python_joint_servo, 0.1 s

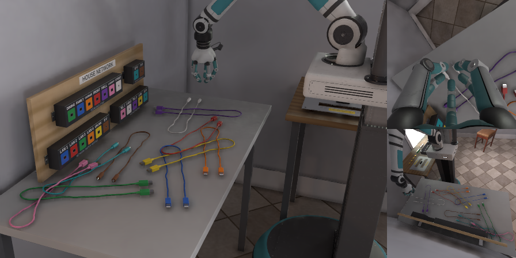R joints 10 43 94 -16 41 -94, 630 -150 110, 1 -19 -98, -9 98 -19, 30, tips 0 -23 146, 22 -7 147, 14 18 146, -14 18 146, -22 -7 146. Torso joints 731. Base. Camera 48 1621 707, 30 -86 -41, -94 -34 3
arm.servo_j([0.181, 0.756, 1.636, -0.277, 0.721, -1.640])
arm.gripper.move(0.030)
arm.move_thumb(0.000, -0.023, 0.146)
arm.move_index(0.022, -0.007, 0.147)
arm.move_middle(0.014, 0.018, 0.146)
arm.move_ring(-0.014, 0.018, 0.146)
arm.move_little(-0.022, -0.007, 0.146)
torso.move(0.731)
base.move(0.000, 0.000, 0.000)

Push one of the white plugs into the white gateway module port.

arm.servo_j([0.120, 0.878, 1.480, -0.283, 0.756, -1.598])
arm.gripper.move(0.031)
arm.move_index(0.022, -0.007, 0.146)
arm.move_middle(0.014, 0.019, 0.146)
arm.move_ring(-0.014, 0.019, 0.146)
